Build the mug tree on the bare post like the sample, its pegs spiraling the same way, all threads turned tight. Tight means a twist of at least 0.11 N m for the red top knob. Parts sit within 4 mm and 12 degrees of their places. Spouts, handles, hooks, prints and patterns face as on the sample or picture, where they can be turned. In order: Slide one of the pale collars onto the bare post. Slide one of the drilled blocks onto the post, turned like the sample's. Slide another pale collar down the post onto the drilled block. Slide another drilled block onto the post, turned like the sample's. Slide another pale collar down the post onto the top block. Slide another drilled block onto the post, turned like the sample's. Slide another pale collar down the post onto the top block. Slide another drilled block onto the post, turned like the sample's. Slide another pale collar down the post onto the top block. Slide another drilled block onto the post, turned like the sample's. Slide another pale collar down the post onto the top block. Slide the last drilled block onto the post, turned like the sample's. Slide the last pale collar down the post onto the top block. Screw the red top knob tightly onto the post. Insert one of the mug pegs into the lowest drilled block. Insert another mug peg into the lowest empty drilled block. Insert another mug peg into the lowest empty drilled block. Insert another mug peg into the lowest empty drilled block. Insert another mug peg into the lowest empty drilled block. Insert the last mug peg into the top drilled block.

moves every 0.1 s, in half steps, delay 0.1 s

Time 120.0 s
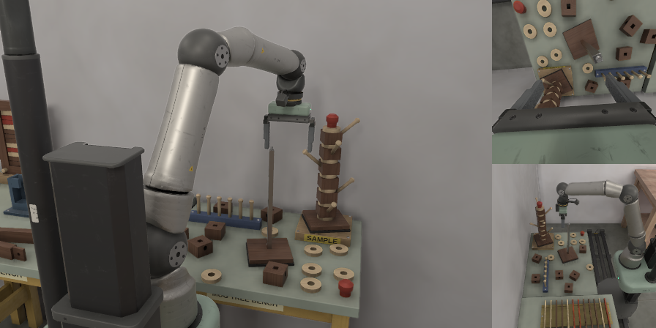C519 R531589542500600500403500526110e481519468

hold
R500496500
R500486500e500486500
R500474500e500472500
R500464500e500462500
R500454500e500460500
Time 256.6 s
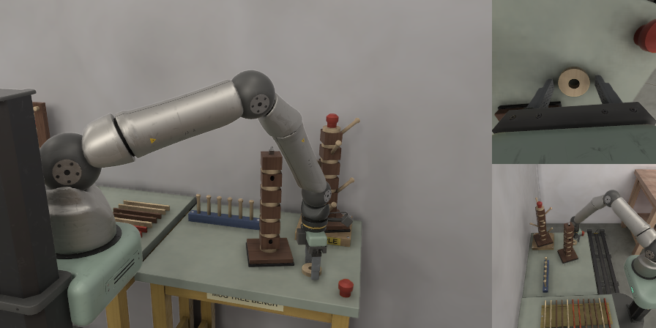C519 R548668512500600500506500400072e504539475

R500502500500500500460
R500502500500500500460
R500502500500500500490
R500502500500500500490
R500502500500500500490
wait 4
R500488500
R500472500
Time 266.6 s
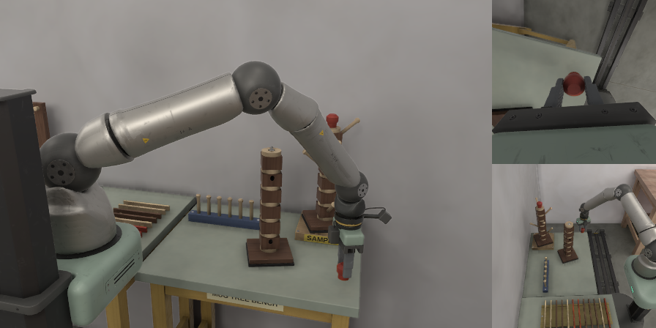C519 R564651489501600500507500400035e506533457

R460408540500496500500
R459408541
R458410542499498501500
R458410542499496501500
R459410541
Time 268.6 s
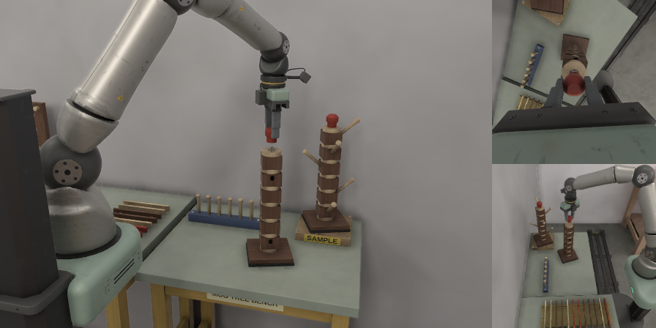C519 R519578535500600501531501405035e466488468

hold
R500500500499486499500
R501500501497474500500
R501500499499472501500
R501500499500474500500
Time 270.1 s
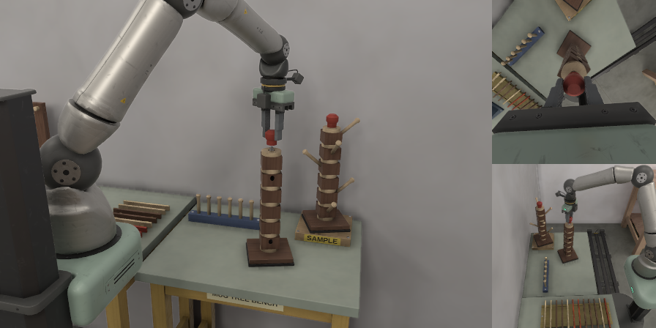C519 R520579535500600500567500426035e469490466

R500512500
R500510500
R500508500
R500508500
R500506500
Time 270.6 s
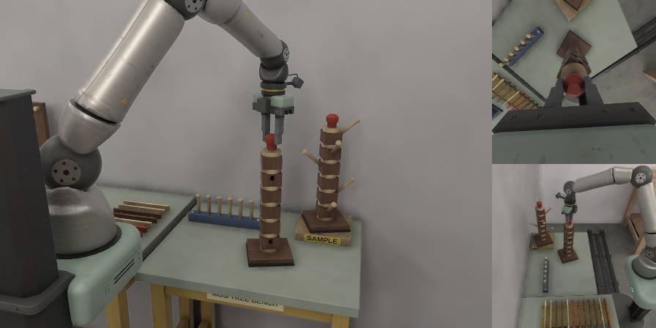C519 R520582535500600500567500426035e470491467

R500502500500500500500
hold
hold
R500502500500514500508
R500502500500532500500
R500502500500562500500
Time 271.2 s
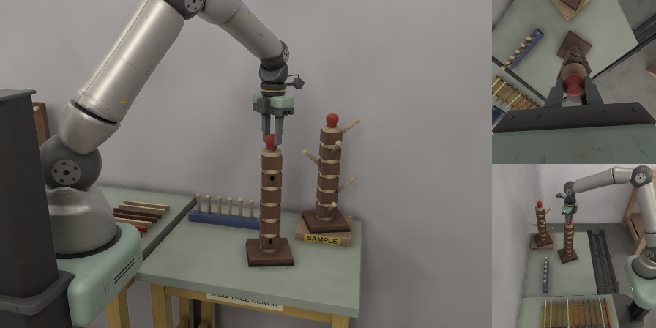C519 R520582535500600500561500421035e470490467

R500502500500584500500
R500502500500572500500
R500502500500548500500
R500502500500536500500
R500502500500534500500
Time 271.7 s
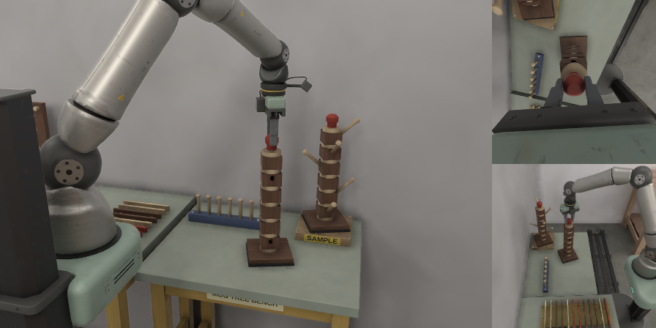C519 R520582535500600500508500400035e467489470

R500502500500534500500
R500502500500540500500
R500502500500564500500
R500502500500588500500
R500502500500600500500
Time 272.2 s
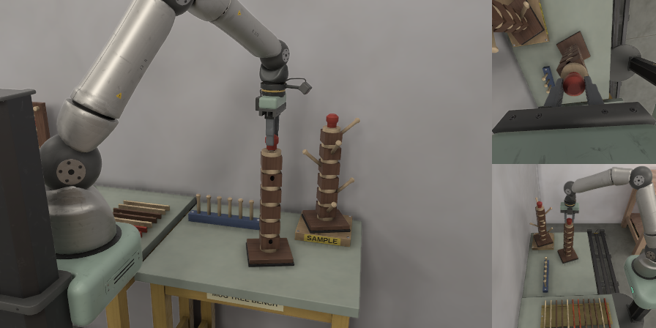C519 R520582535500600500460500408035e465489472

R500502500500604500500
R500502500500604500500
R500502500500602500500
R500502500500602500500
R500502500500604500500
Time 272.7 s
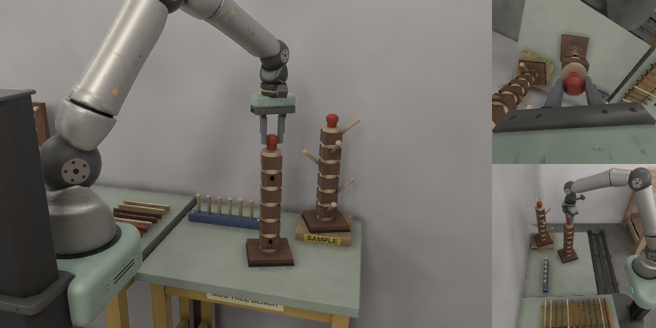C519 R519582535500600500402500482035e460488477

R500502500500604500500
R500502500500602500500
R500502500500602500500
R500502500500602500500e490502510
R500502500500602500500
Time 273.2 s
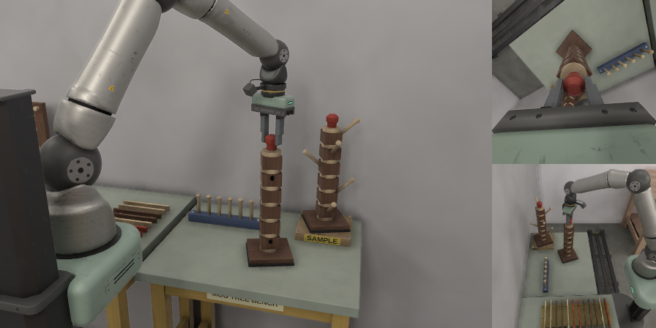C519 R519582535500600500431500572035e456487481

R500502500500604500500
R500502500500604500500
R500502500500602500500
R500502500500602500500
R500502500500602500500
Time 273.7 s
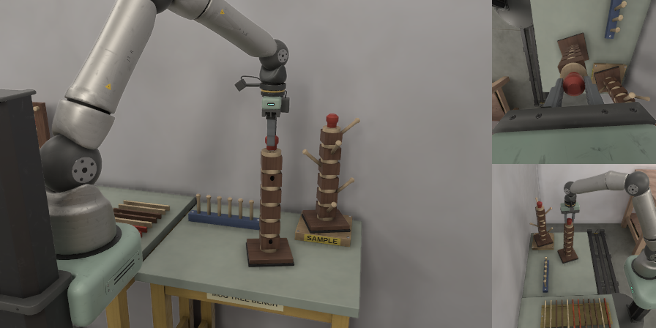C519 R519582535500600500523500597035e453488485

R500502500500602500500
R500500500500602500500
R500500500500602500500
R500500500500604500500
R501500499500604500500
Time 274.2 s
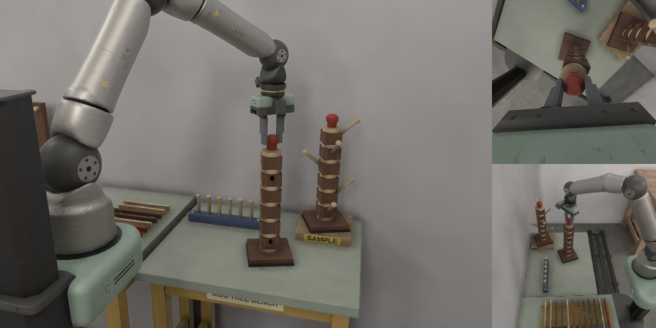C519 R519582535500600500594500535035e449489490

R501500499500598500500
R500500500500582500500
R500500500500560500500
R500500500500536500500
R500500500500518500510
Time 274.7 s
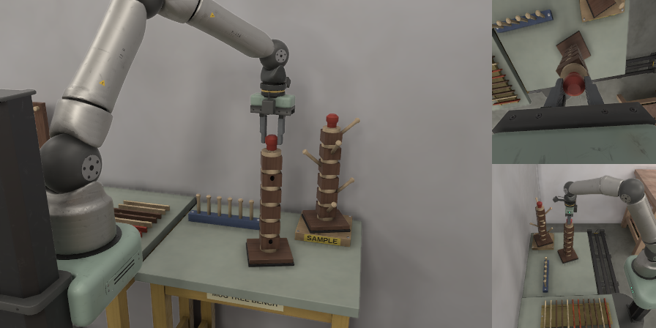C519 R519582535500600500592500461035e445490495

hold
hold
hold
hold
R500500500500496500500
R499500499500492500500
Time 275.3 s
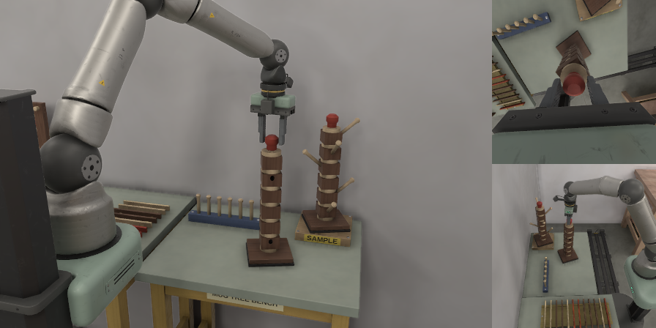C519 R519582535500600500590500457045e445490496

R499500499500490500500
R501500499500488500500
R501500499500488500500
R500500500500484500500
R500500500500450500500
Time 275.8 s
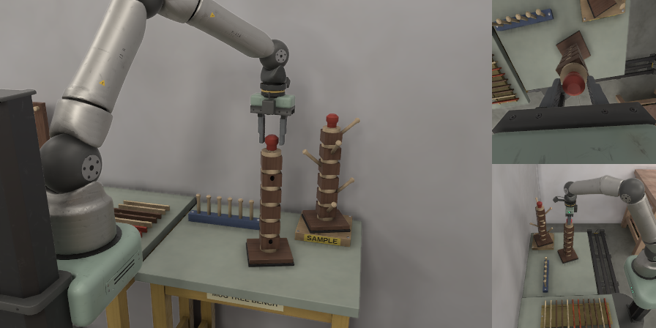C519 R519582535500600500594500467045e445490495

R500500500500414500500
R500500500500400500500
R500500500500398500500
R500500500500398500500
R500500500500396500500
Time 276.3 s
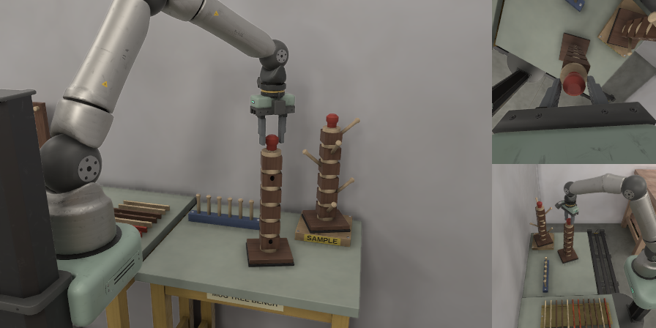C519 R519583535500600500588500548045e448489491

R500500500500396500500
R500500500500398500500
R500500500499398501500e520498478
R500500500499396501500
R501500499500396500500
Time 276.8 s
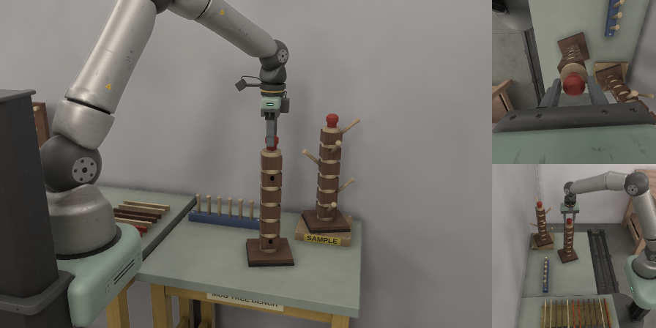C519 R519582535500600500508500600045e453488486

R500500500500396500500
R500500500500398500500
R500500500500398500500
R500500500500396500500
R500500500500396500500
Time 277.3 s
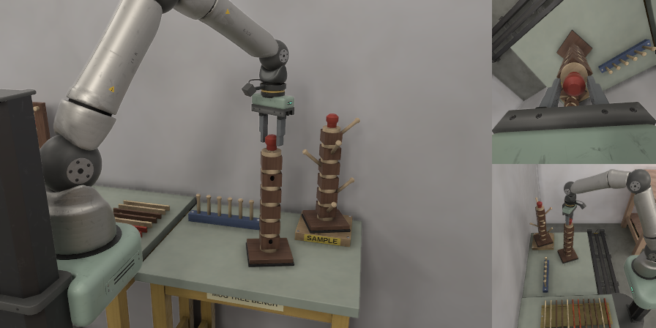C519 R519582535500600500421500561045e456487481

R500500500500398500500
R500500500500396500500
R500500500500396500500
R500500500500398500500
R500500500500398500500
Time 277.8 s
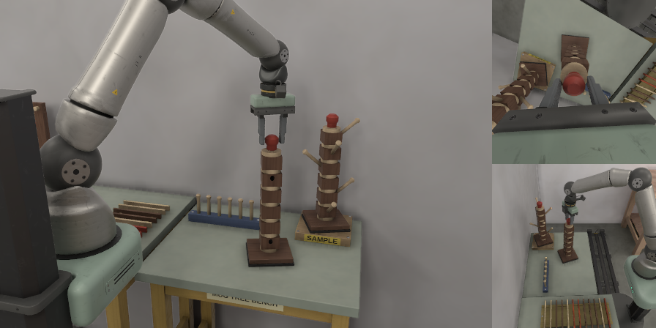C519 R519582535500600500406500466045e460488476

R500500500500396500500
R500500500500396500500
R500502500500396500500
R500502500500396500500
R500500500500398500500
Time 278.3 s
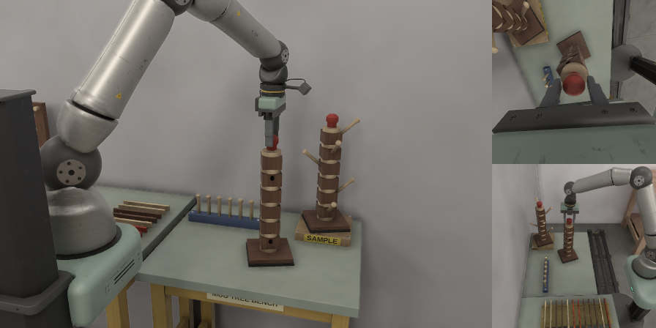C519 R519583535500600500478500403045e464489472

R500498500500398500500
R500500500500400500500e523508478
R500500500500418500500
R500500500500440500500
R499500501500464500500
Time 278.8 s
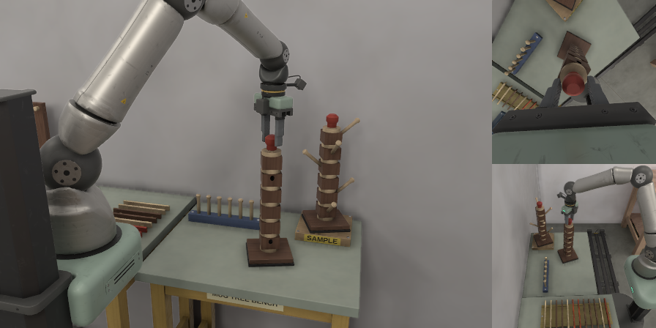C519 R519582535500600500561500421045e470490467

R500500500500482500500
hold
hold
R500502500500500500497
hold
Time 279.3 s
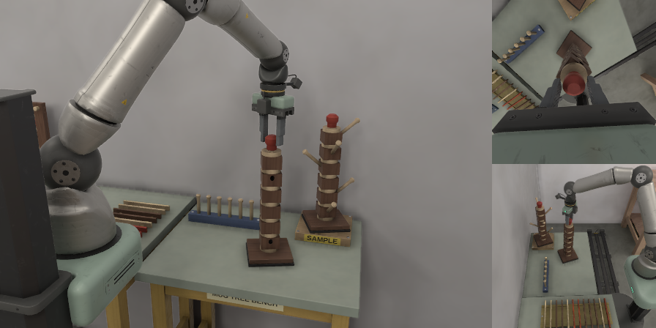C519 R519582535500600500571500429045e470491466

R500500500500500500497
hold
R500500500500500500497
R500500500
R500500500500500500497
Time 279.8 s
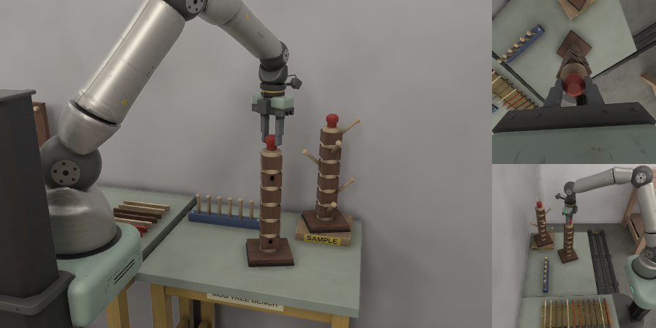C519 R519583535500600500571500429036e470491466

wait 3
R500500500500514500500
R500500500500532500500
R500500500500562500500
R500500500500590500500
R500500500500600500500
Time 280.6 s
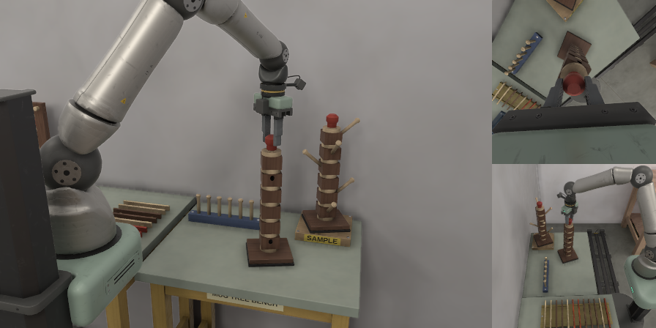C519 R519583535500600500550500413036e469490468

R500500500500602500500
R500500500500604500500
R500500500500604500500
R500500500500602500500
R500500500500602500500
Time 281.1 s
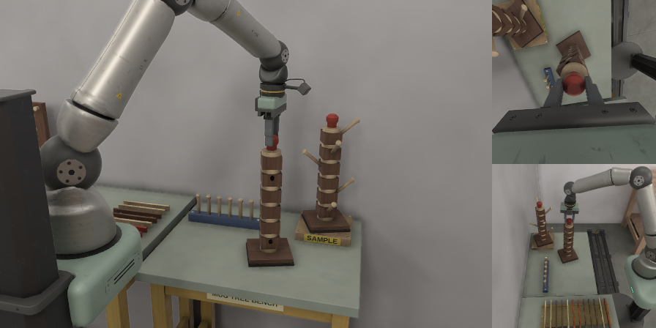C519 R519583535500600500455500411036e464489473

R500500500500604500500
R500500500500600500500
R500500500500574500500
R500500500500546500500
R500500500500536500500
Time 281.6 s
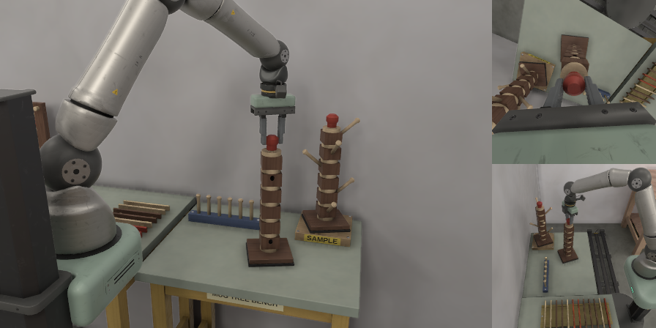C519 R519583535500600500402500480036e460488477

R500500500500534500500
R500500500500534500500
R500500500500538500500
R500500500500562500500
R500500500500588500500
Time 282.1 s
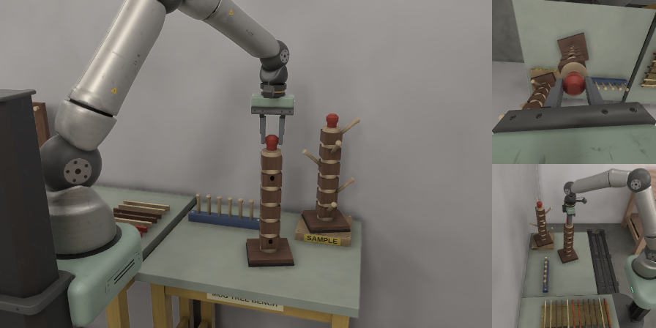C519 R519583535500600500401500515036e459488479

R500500500500600500500
R500500500500598500500
R500500500500574500500
R500500500500548500500
R500500500500536500500
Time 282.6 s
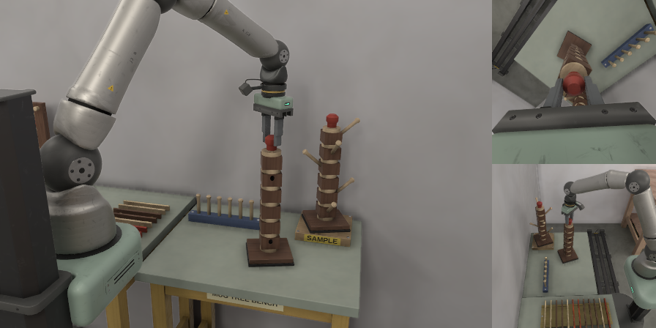C519 R519583535500600500445500583036e455488483

R500500500500534500500
R500500500500534500500
R500500500500538500500
R500500500500564500500
R500500500500586500500e492500509
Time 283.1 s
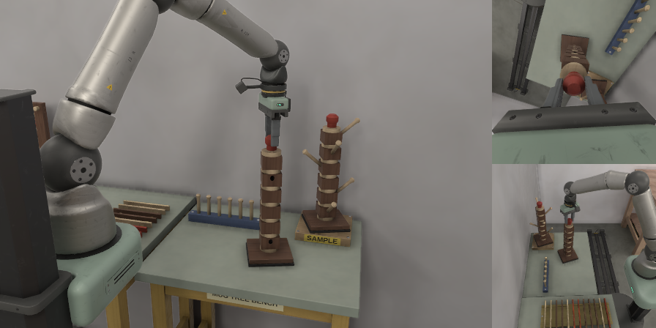C519 R519583535500600500478500597036e454488484

R500500500500570500500
R500500500500546500500
R500500500500536500500
R500500500500534500500
R500500500500534500500
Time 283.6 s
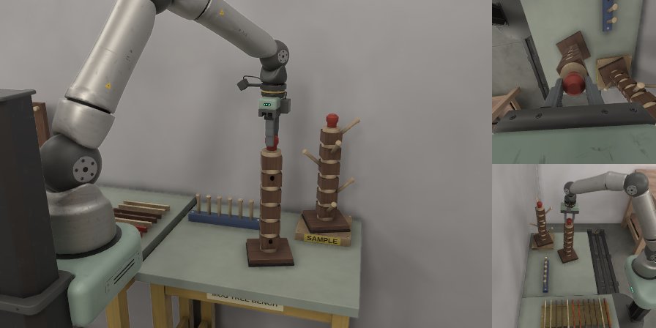C519 R519583535500600500535500594036e452488486

R500500500500538500500
R500500500500564500500
R500500500500586500500
R500500500500570500500
R500500500500546500500
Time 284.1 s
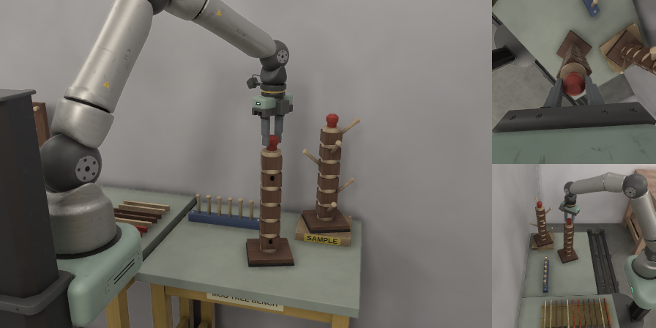C519 R519583535500600500578500562036e450488489

R500500500500536500500
R500500500500534500500
R500500500500534500500
R500500500500534500500
R500500500500534500500
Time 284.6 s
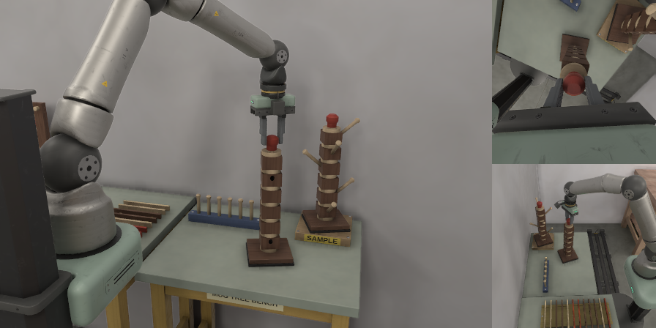C519 R519583535500600500596500528036e448489491

R500500500500534500500
R500500500500534500500
R500500500500534500500
R500500500500534500500
R500500500500534500500
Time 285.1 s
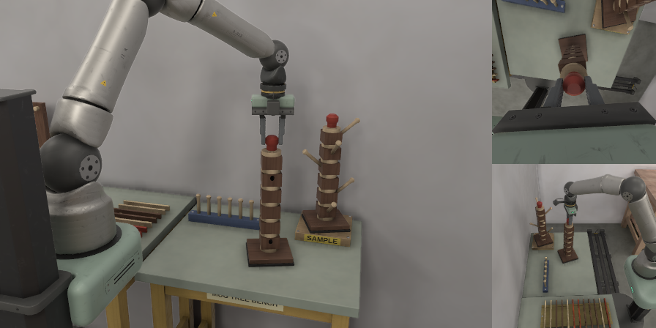C519 R519583535500600500600500495036e447489493

R500500500500542500500
R500500500500548500500
R500500500500534500500
R500500500500516500509
R500500500500506500500
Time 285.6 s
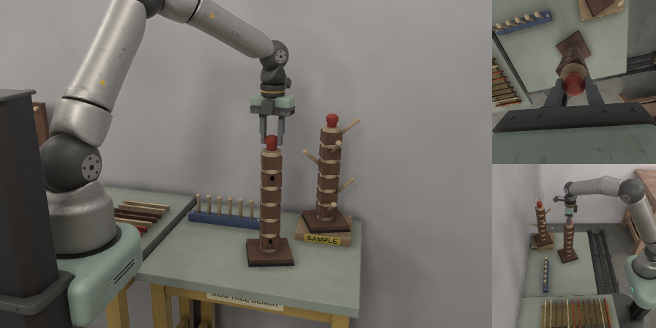C519 R519583535500600500591500459036e445490496

hold
hold
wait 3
R500500500500496500500
R500500500500492500500
R500500500500490500500
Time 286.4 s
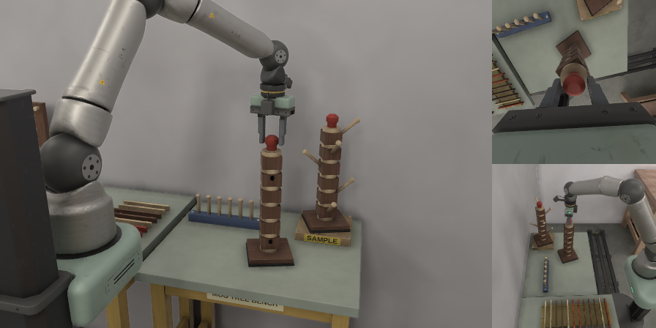C519 R519583535500600500591500459045e445490496

R500500500500490500500
R501500499500490500500
R501500499500482500500
R500500500500450500500
R500500500500416500500
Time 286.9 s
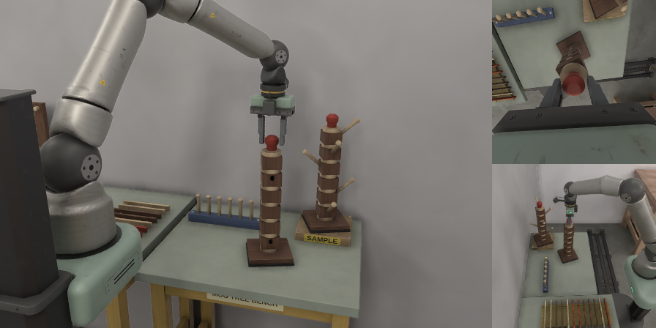C519 R519583535500600500597500474045e446490495

R500498500500400500500
R500500500500396500500
R500500500500396500500
R500500500500396500500
R500500500500396500500
